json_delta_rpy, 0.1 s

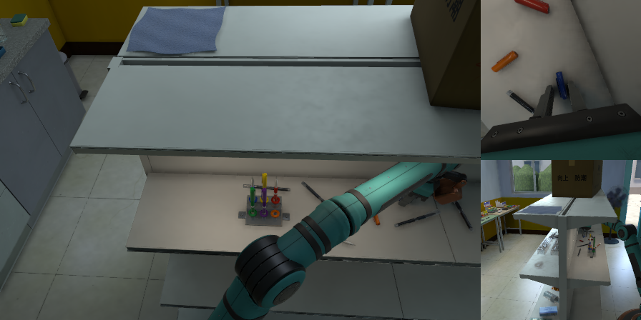R 860 -288 14, -6 19 -98, 96 29 0, 28. Base. Camera 69 -292 923, 53 41 -74, 58 -82 -4

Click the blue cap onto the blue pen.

{"arm": {"grip": 0.03}}
